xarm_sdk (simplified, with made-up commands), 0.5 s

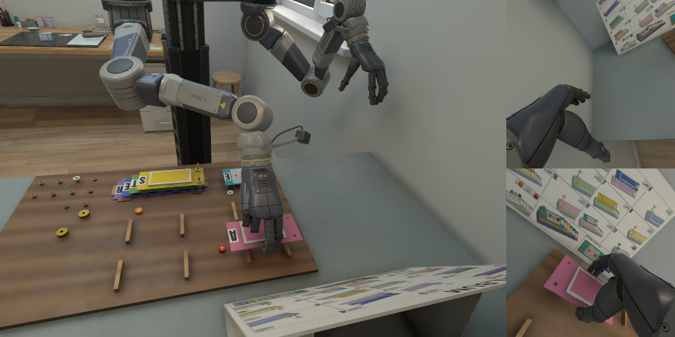R 717 -89 875, 0 0 -100, 97 -25 0, 69, tips 15 5 124, 23 89 125, 6 89 125, -10 41 61, -22 40 55. L 495 338 1032, 4 1 -100, -99 -10 -4, 96, tips 15 12 123, 21 -106 124, 4 -106 125, -13 -107 122, -28 -104 102. Base. Camera 1000 -305 1311, -67 41 -62, 47 88 8
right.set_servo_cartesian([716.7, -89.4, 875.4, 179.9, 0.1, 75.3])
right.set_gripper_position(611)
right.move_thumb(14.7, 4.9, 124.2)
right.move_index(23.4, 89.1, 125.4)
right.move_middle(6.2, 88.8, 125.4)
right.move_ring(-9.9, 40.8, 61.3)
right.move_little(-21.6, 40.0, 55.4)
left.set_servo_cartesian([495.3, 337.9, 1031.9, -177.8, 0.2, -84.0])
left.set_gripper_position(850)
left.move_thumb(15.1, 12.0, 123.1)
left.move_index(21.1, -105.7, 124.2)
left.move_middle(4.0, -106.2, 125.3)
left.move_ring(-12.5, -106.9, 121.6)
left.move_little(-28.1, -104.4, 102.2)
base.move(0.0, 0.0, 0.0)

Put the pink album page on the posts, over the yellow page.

right.set_servo_cartesian([616.8, -140.4, 889.3, 179.9, 0.1, 75.3])
right.set_gripper_position(478)
right.move_thumb(14.5, 9.2, 124.3)
right.move_index(23.3, 87.3, 125.5)
right.move_middle(6.2, 86.5, 125.2)
right.move_ring(-10.0, 40.7, 61.1)
right.move_little(-21.2, 40.0, 55.3)
left.set_servo_cartesian([494.9, 337.2, 1032.4, -177.8, 0.3, -84.0])
left.move_thumb(15.0, 12.0, 123.1)
base.move(0.1, 0.2, 0.0)
